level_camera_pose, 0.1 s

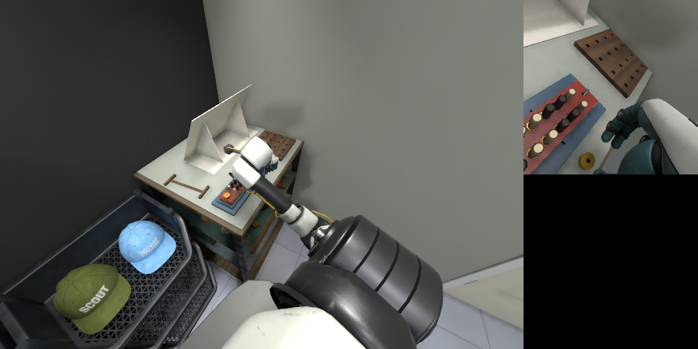R 8 510 491, 0 100 -1, 30 1 95, 32, tips 15 23 124, 24 70 125, 6 70 125, -10 40 66, -21 39 60. Base. Head -46 45. Camera 603, 1 72 69, 100 -1 0
R502628373500600499530501595032t500500500i500500500m500500500r500500500l500500500 B500500500 E500500

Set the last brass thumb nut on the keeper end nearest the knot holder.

R503634373501600500540499592032
